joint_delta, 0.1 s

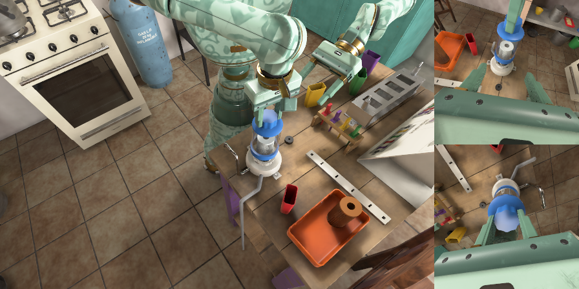R joints 106 -2 -113 66 -96 88 -163, 512 30 224, 0 0 -100, 33 -94 1, 42. L joints 26 59 -34 127 -122 53 -28, 433 154 215, 43 -70 -57, -86 -52 -1, 76. Torso joints 390. Base. Camera 877 -78 682, -55 -4 -83, 7 99 -10

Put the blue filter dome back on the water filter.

R475495492491493481502490 B500500500
